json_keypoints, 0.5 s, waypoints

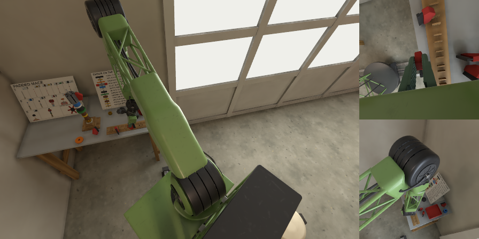R 716 -72 102, 16 30 -94, 89 -46 0, 15. Base. Camera -7 143 1066, 43 -42 -80, -70 -71 0
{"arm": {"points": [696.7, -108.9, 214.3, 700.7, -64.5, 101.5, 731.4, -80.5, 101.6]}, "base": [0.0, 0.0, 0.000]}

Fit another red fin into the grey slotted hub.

{"arm": {"points": [752.6, -52.7, 313.1, 734.9, -13.2, 200.3, 762.5, -10.1, 200.5]}, "base": [-0.1, 0.0, 0.000]}
